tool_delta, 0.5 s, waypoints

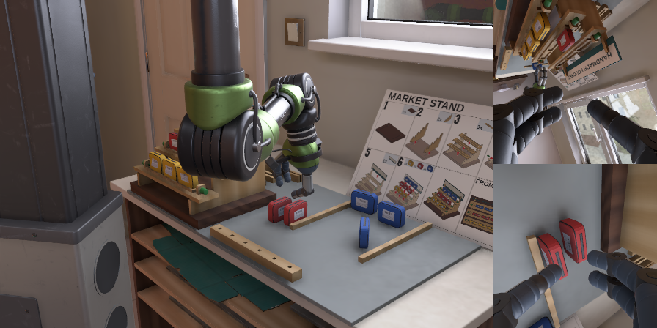R 85 449 1136, -17 84 52, -54 -52 66, 26, tips 0 -22 145, 12 21 147, -12 21 147. L -426 245 1410, 92 38 -10, 26 -41 87, 25, tips 0 22 146, 12 -20 147, -12 -20 147. Base. Camera 1419, -1 33 94, 100 3 0

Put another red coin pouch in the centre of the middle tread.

R487473554502503492500t500500500i500500500m500500500 L500500500500500500499t500500500i500500500m500500500 B500500500
